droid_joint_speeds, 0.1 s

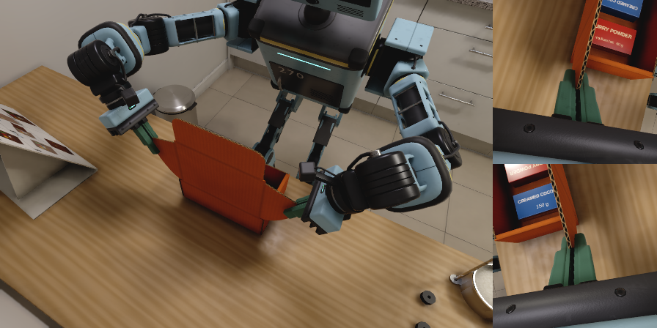R joints 129 32 -72 62 -69 89 -52, 660 -175 961, 4 55 -84, 100 -7 1, 2. L joints 120 27 -50 62 -86 99 -49, 659 165 963, 4 -55 -84, -100 -7 0, 2. Torso joints 272. Base. Camera 965 204 1474, -56 -27 -78, -47 88 4

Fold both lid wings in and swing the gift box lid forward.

[0.00, 0.30, -0.06, 0.70, -0.21, -0.39, 0.97, 1.00, -0.17, 0.29, 0.03, 0.78, -0.16, -0.30, 0.99, 1.00, 0.000, 0.000, 0.000, 0.00]
